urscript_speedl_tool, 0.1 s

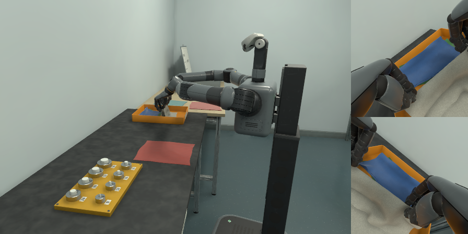R -63 447 1866, -2 100 -9, -100 -1 2, 0, tips 16 44 121, 24 56 124, 6 57 123, -13 53 121. L -89 439 1703, 1 100 10, 97 2 -24, 0, tips 17 -40 122, 24 -48 124, 6 -48 125, -13 -48 121. Base. Camera 523, 0 28 96, 100 -2 0

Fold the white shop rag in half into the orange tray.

speedl(in_tool([-0.004, 0.032, 0.053, 0.00, 0.00, 0.00]), a=5) # right
rq_move(255) # right
set_thumb([0.000, 0.000, 0.000]) # right
set_index([0.000, 0.000, 0.000]) # right
set_middle([0.000, 0.000, 0.000]) # right
set_ring([0.000, 0.000, 0.000]) # right
speedl(in_tool([-0.012, -0.033, 0.050, 0.00, 0.00, 0.00]), a=5) # left
rq_move(255) # left
set_thumb([0.000, 0.000, 0.000]) # left
set_index([0.000, 0.000, 0.000]) # left
set_middle([0.000, 0.000, 0.000]) # left
set_ring([0.000, 0.000, 0.000]) # left
set_base([0.000, 0.000, 0.00])
